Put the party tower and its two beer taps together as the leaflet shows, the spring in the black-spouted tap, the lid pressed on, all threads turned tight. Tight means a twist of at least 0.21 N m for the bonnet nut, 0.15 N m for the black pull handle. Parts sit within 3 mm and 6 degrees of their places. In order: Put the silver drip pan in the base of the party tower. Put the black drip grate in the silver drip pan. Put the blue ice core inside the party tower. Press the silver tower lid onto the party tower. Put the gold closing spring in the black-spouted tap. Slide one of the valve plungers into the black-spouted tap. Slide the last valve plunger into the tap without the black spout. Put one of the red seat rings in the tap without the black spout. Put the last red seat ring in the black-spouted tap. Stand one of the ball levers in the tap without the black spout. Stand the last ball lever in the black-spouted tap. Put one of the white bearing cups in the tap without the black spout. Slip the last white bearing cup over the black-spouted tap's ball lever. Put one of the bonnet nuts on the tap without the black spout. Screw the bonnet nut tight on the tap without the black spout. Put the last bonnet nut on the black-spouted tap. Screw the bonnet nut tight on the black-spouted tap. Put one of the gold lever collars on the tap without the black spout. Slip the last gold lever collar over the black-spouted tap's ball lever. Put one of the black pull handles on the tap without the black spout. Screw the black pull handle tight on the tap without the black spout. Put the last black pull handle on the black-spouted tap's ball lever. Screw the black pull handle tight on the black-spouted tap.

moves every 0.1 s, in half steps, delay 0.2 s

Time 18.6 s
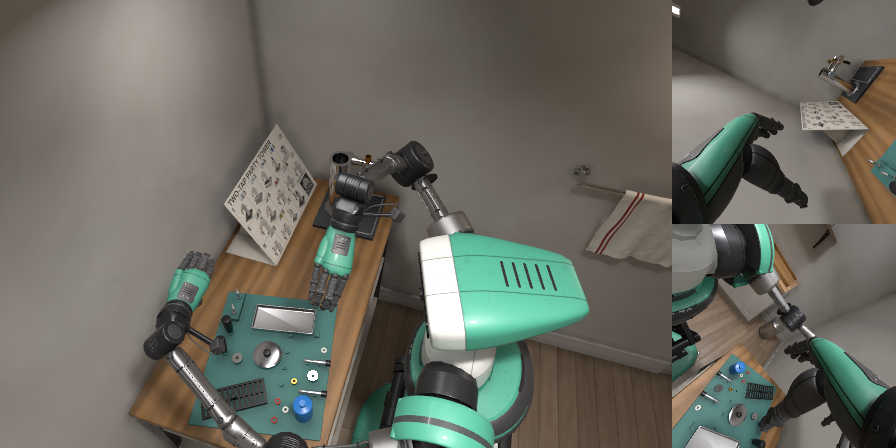C550 R503715386477597500489497401096t515488623i521606624m504605625r487606622l472604602e553706473 L423734398476576560462549422096t515512623i521394624m504394625r487393622l472396602e479744302

Rm502469457r502461446l506447457
Rm501490474r501486461l503474456
Rl500497472
Rr501500495l500500492
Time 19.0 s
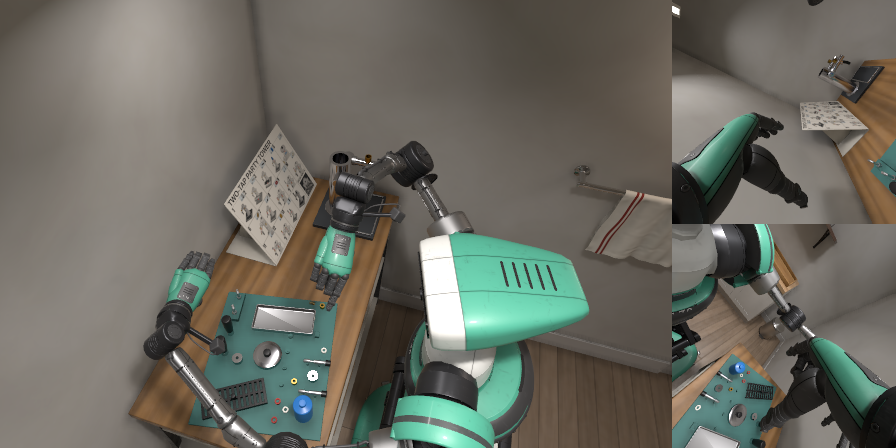C550 R503715386477597500489497401072t515488623i516605624m506545583r489542584l478542589e553706473 L423734398476576560462549422096t515512623i521394624m504394625r487393622l472396602e479744302

Rl501500498
R500502500t500503501i500497501l501500498
R494518506
R486540515
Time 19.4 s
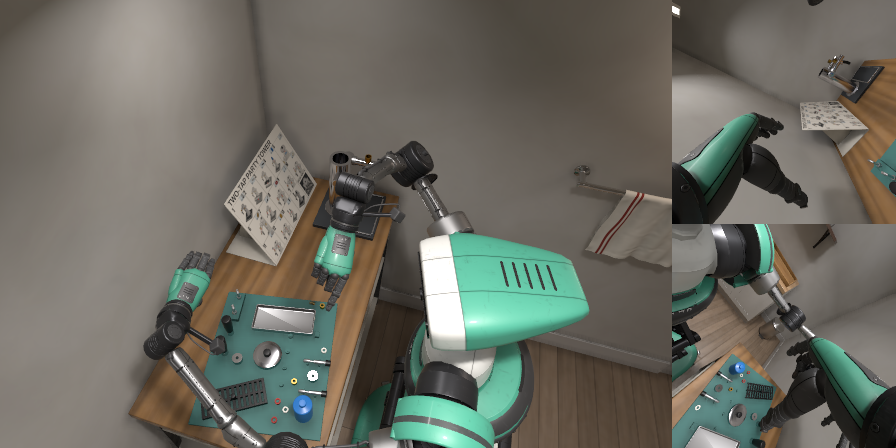C550 R503715386477597500489497401072t515488623i515605624m506544575r490540566l478538562e553706473 L423734398476576560462549422096t515512623i521394624m504394625r487393622l472396602e479744302

R477566526e512532517
R468584533e517540522
R465594536e520544523
R465600536
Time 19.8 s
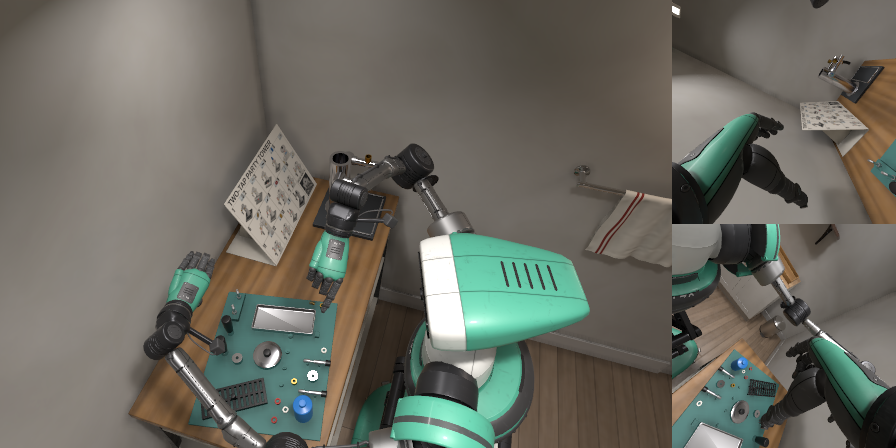C550 R499725390477597500489498401067t515491624i515603625m506544575r491540566l479539560e554710475 L423734398476576560462549422096t515512623i521394624m504394625r487393622l472396602e479744302

R465598536
R466602538
R464600538
R464600538e508534506
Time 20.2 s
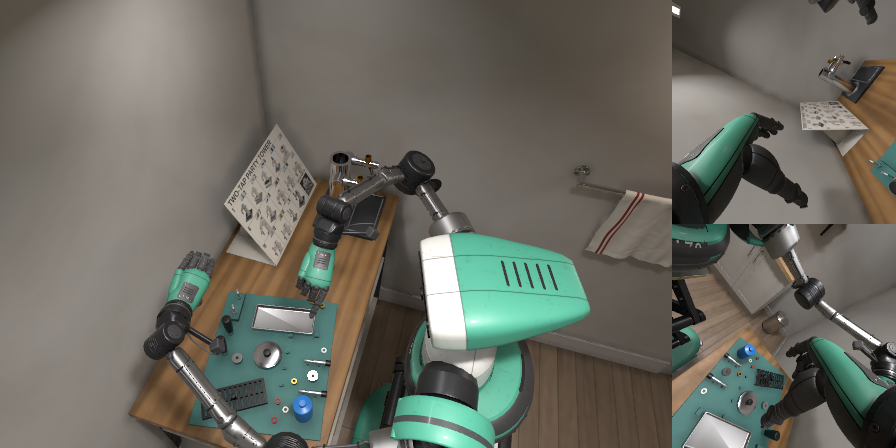C550 R492745397477597500489497401067t515491624i515603625m506544575r491540566l479539560e557719479 L423734398476576560462549422096t515512623i521394624m504394625r487393622l472396602e479743302

R463598537e508530506
R465598536
R465598536
R465598536
